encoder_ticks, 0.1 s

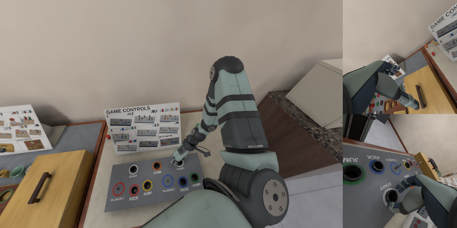R joints 123 23 -13 134 -32 -4 -120, 282 -182 885, 0 0 -100, -1 100 0, 37, tips 13 14 104, 20 64 106, 6 64 105, -8 34 53. L joints 161 67 55 119 81 -9 -41, 437 331 1196, 1 1 -100, -100 -1 -1, 81, tips 13 10 103, 18 -89 104, 3 -89 105, -11 -90 102. Torso joints 789. Base. Head -30 49. Camera 121 -38 1519, 57 -32 -76, -49 -87 0
3444,2311,1895,3573,1683,2004,682,37,13,14,104,20,64,106,6,64,105,-8,34,53,3877,2809,2671,3397,2967,1950,1577,81,13,10,103,18,-89,104,3,-89,105,-11,-90,102,789,0,0,2048,1712,2607

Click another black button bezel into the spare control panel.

3446,2311,1893,3573,1683,2002,683,21,13,24,104,20,56,106,6,57,105,-8,33,55,3877,2809,2671,3398,2967,1950,1577,81,13,10,103,18,-89,104,3,-89,105,-11,-90,102,789,0,0,2048,1712,2607
